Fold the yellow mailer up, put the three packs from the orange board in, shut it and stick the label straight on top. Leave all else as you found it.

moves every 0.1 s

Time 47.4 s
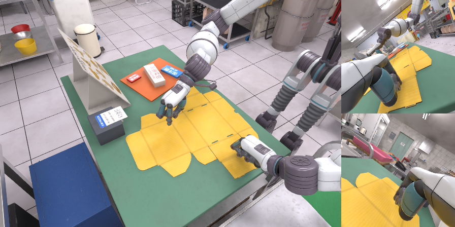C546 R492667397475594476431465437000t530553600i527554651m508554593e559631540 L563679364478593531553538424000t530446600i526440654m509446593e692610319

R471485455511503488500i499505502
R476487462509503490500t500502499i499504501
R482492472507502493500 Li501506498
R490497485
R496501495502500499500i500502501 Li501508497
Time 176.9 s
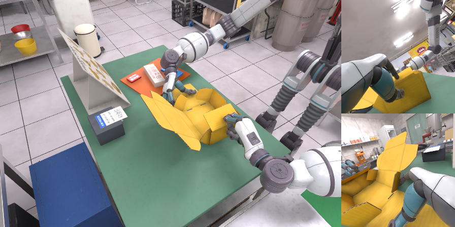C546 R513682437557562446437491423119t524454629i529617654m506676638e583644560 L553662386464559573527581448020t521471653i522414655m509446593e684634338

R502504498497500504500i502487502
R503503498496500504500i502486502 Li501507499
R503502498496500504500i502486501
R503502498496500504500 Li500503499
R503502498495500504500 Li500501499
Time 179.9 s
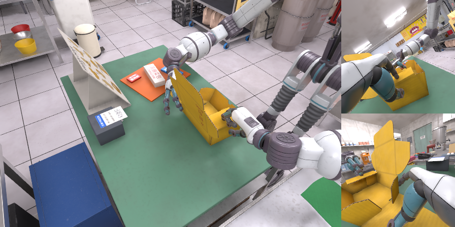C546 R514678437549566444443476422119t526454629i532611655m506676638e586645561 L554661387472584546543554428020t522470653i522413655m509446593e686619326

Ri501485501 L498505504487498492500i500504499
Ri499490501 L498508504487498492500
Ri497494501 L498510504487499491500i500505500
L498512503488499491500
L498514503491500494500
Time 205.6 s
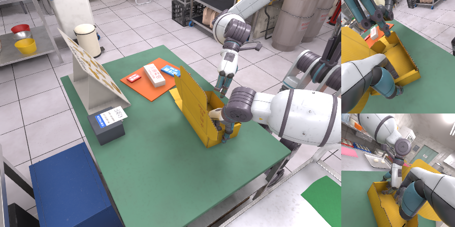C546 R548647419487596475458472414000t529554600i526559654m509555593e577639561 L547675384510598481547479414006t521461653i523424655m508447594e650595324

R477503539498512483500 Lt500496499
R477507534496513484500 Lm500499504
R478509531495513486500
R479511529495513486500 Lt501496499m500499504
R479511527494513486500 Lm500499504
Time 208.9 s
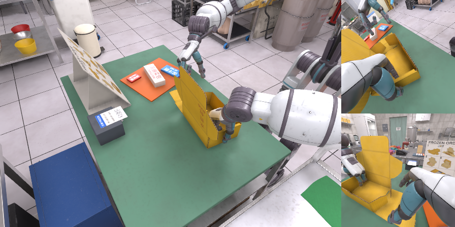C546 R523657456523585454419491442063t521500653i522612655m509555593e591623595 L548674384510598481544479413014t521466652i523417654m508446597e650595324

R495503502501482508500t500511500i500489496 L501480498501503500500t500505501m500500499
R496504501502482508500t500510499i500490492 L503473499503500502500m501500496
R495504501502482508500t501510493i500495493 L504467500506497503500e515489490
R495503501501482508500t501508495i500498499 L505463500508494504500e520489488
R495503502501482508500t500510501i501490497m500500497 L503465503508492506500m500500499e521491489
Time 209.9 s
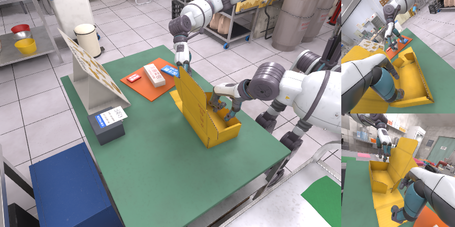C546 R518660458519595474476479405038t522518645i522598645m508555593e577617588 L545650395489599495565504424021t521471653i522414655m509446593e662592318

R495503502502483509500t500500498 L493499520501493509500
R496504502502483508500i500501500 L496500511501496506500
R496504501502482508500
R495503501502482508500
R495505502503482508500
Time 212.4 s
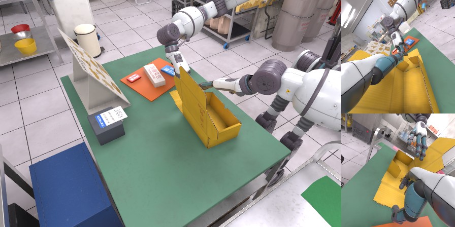C546 R512673463503600492533491406038t523518643i522598645m509555593e569620577 L542650400480598495570511429013t578386603i529353645m505352651e663596319

Lt467547509i494599518m502610461
Lt457552494i499565502m503569443
Lt470537492i501529496
Lt484519495i500508498
Lt494505496m500501493
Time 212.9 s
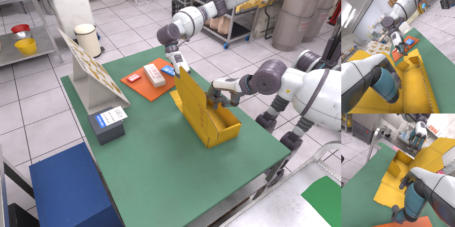C546 R512673463503600492533491406038t523518643i522598645m509555593e569620576 L542650400480598495569511429000t533442603i525435655m508446598e663596319

L500502501t496503497i501506499m500500495
R500502500 L499511501t497502498i500502500
R500503500 L498523500t498502499i500502499
R500503500 L497534501i500502499e498513506
R499503500 L496539501500499500500e498515507
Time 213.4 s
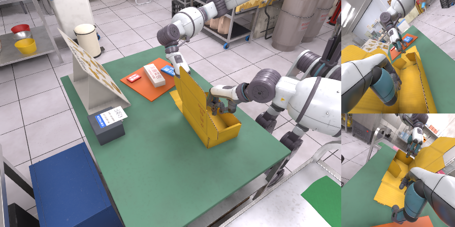C546 R512674463503600492532491406038t523518643i522598645m509555593e569620576 L542658400481598496570510429000t530445600i526439654m508445593e662599320

R499503500 L496542501i500501500e498517509
R500504500 L497540501
R501503499 L498531501i500501500
R501504500 L500522501
R500504500 L500516500
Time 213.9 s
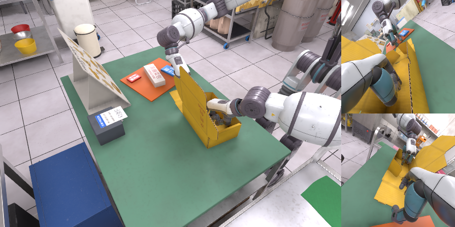C546 R512676463503600492533491406038t523518643i522598645m509555593e569621576 L540677401481598495570510430000t530446600i526440654m508445593e662607324

R500503500500499500500 L500515500
R500503500 L500516500
R499504500500500500500 L501521499
L502522499
Li499497501
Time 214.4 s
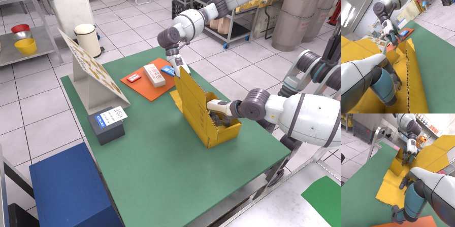C546 R513678463503600492533491406038t523518643i522598645m509555593e570622575 L540678401479598496570512430000t530446600i526443653m508445593e662608326

hold
Li499496501
Li499495502
hold
R496498498 Li499495502
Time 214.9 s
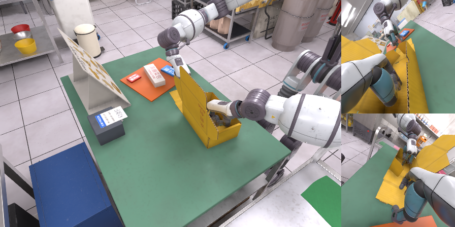C546 R513678463503600492533491406038t523518643i522598645m509555593e570622575 L540678401479598497570513430000t530446600i526443653m508445593e662608325

R495497498 Li499494502
R495497498
Li499493502
hold
Li499493502
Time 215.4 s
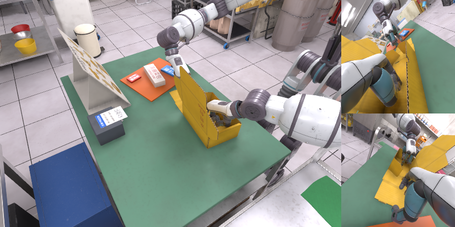C546 R512677463503600492533491406038t523518643i522598645m509555593e569622575 L540678401479598496570513430000t530447600i526442653m508445593e662608325

Li499492502
R497503499
R497508498
R498512498 Li499491503
R498513498
R499510496 Li498490503
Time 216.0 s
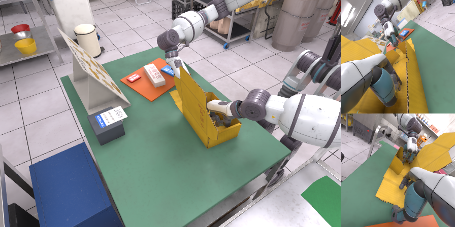C546 R512680463503600492533491406038t523518643i522598645m509555593e570623574 L540678401479598496570513430000t530447600i526442653m508445593e662608325

R501506492 L501522499
R503506488t500499501
R503505487
R502505490
Rt500500501 Li498490503
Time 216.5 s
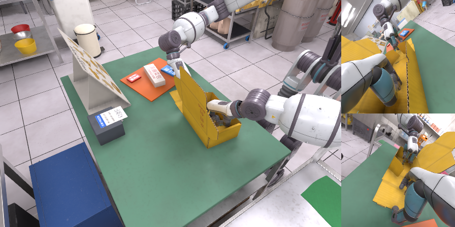C546 R513680460502600493533493406040t522516643i522598645m509555593e569624572 L540678401479598496570513430000t530446600i526442653m508445593e662608325

Li498489503
hold
Rt501503500
R499505496 Li498489503
R499501496t501504499 Li498489503
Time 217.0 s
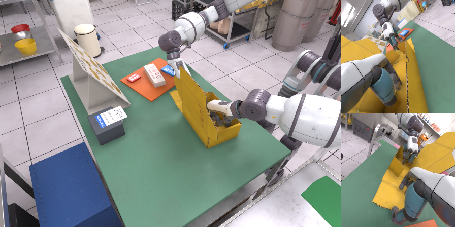C546 R513680459502600493533493406041t522515644i522598645m509555593e569624572 L540678401479598496570512430000t530446600i526441653m508445593e662608325

R499498496
R499494496t501505499
R499491496t501506498 Li498487503
R500490496
R500491496498500499500t500506497
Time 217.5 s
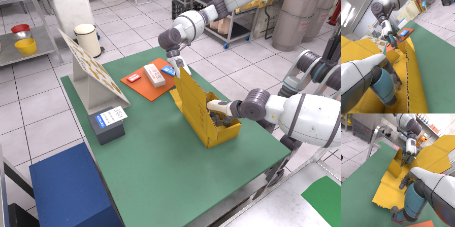C546 R513677459503600492533492406040t523516645i522598645m509555593e568623573 L540678401479598496570512430000t530446600i526442653m508445593e662608325

R500491495497500498500t500506497 Li498486504
R500491495496500498500t500506497
R501490494495500498500t500506497
R501489493494500497500
R502488492493499496500
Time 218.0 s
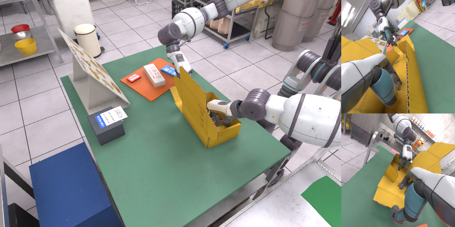C546 R514670458504599485533485407038t523518643i522598645m509555593e569622574 L540678401479598496570512429000t530446600i526441653m508445593e662608325

R503487490491499495500
R504487488488500495500t500504499 Li498486504
R505488486485500494500
R506490484483500493500
R506494482482500492500t500501501 Li498488503
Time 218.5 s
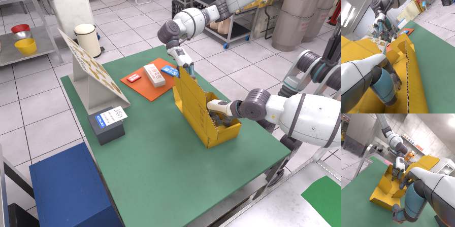C546 R517660452512593465531463413035t522521641i522598645m509555593e573627574 L540678401479598496570512430000t530446600i526441653m508445593e662608325

R506498481482500491500
R506501483483500492500t500498502 Li498487504
R505504485486500494500t500496502e513520488
R502505490491500496500t500494502 Li498486504
Rt500492502 Li498488504
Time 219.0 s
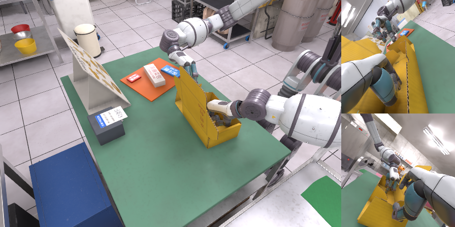C546 R520658444520580443527440425031t522524642i522598645m509555593e579636568 L540678401479598496570513430000t530446600i526440653m508445593e662608325

Rt500491502
Rt500490502 Li498489503
Rt500490502 Li498487503
Rt500489502
Rt500495501
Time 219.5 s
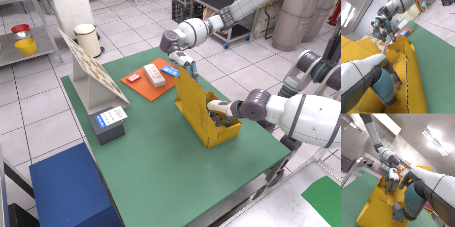C546 R521657444520579442526438426033t522522643i522598645m509555593e579637568 L540678401479598496570512430000t530446600i526441653m508445593e662608325

Rt500494502i500503502m500500502 Li498486503
Rt501487506i501511507m499502518
Rt499476510i504522509m498524546
Rt497467509i505522507m497552556
Rt495476504i506518502m498563541 Li498485504
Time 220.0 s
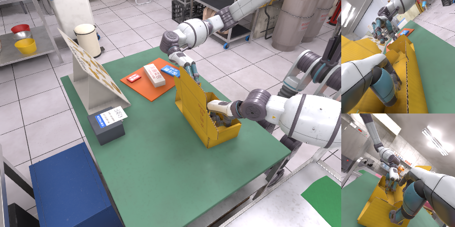C546 R521658444521579442526438426077t522500653i526620654m506575639e580637568 L540678401479598496570512430000t530446600i526441653m508445593e662608325

Rt496487499m500547515
Rt503493499i503504499m500529502
Rt504496499m500515499
Rm500508500 Li498487503
Rt502499500i500501500
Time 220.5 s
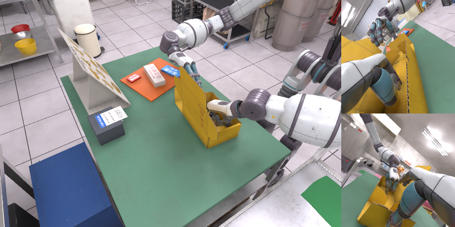C546 R521658444521579442526438426119t522484651i530629654m506630654e580637568 L540678401479598496570512429000t530446600i526441653m508445593e662608325

Li498488503
Rt501501501 Li498486504
R498503499500499500500t500502501i500495501m500499500 Li498487504
R497506507502495501500t499503501i500492501m500495500 Li498486504
R494509516505492502500i500490501m500492500 Li498488503
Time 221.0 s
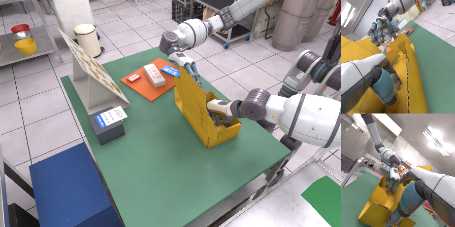C546 R521659445522579443529439426119t522485652i530625655m506629654e579636568 L540678401479598496570512429000t530446600i526440653m508445593e662608325

R491510518507493502500i500490500m500489500
R490510516508497503500i500490500m500489500 Li499491503
R492511512508499503500i500490500m500489500 Li499492503
R494511508508500503500i500496500m500489500 Li499494503
R495513505509500504500i500495500m500495500 Li499495502
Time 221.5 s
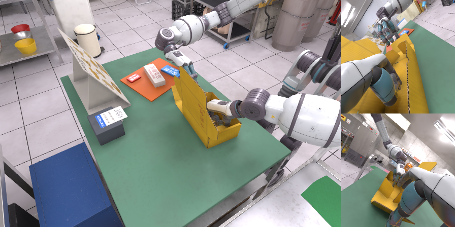C546 R518663453521586454536449422105t521486652i530610655m506614654e575631570 L540678401479598496570512429000t530446600i526441653m508445593e662608325

R495514503511500505500i500501500m499500500 Li500497501
R496516502512500505500t500508502i500495500m500499500 Li500499500
R497517501511500505500t500501500i500499500 Li500497501
R497515501509500505500t500502501m500497500 Li500498501
R498512501507500503500t500503500m500498500 Li500499501
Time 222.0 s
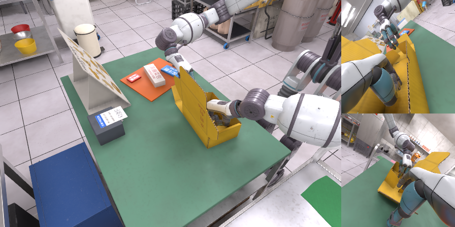C546 R516671456512595473540470413098t521490653i530607655m506609654e571627571 L539678401479598496570512429000t530446600i526443652m508445593e662608325

R498509500504500502500t500508501
R499507498t500510500 Li500501500
R501505494t500510500
R502504490499500499500t500511500 Li500499500
R504503486t500506501i500495500m500497500 Li500498500
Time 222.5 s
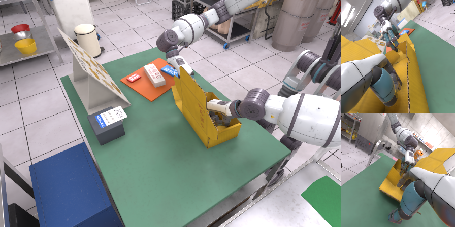C546 R517674455511596476540473413083t522503653i530607655m506607654e571628570 L539678401479598496570512430000t530446600i526444652m508445593e662608325

R506502484498500499500t500517500i500487499m500493499 Li500499500
R508501481496500498500t501527499i500481499m500490499 Li500498500
R508501480496500497500t500500499i500506500m500503500 Li500497501
R505501486497500498500t500489500i500514501m500508501e501504495
Rt499484499i500515500m500510501 Li499496502
